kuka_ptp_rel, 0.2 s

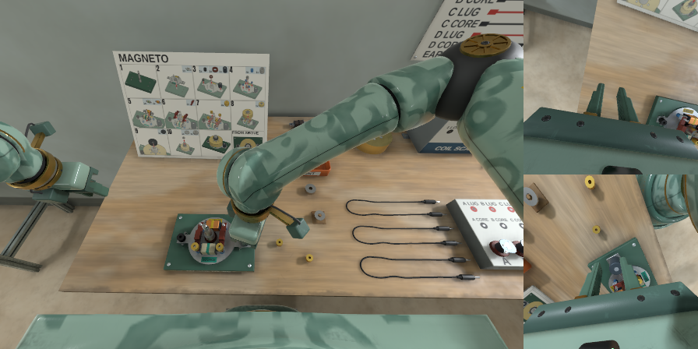R joints 99 6 -110 118 107 -85 65, 301 15 92, 0 0 -100, -95 32 0, 33. L joints 39 87 -46 130 92 -83 -110, 384 381 121, 27 1 -96, 0 -100 0, 24. Torso joints 333. Base. Head 0 55. Camera 140 0 538, 57 0 -82, 0 -100 0

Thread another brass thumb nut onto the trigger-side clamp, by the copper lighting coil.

R: PTP_REL {A1 -2.72, A2 1.94, A3 1.19, A4 1.15, A5 -1.34, A6 -2.97, A7 -20.55}
L: PTP_REL {A1 -0.04, A2 0.08, A3 -0.02, A4 -0.01, A5 -0.03, A6 0.15, A7 -0.09}
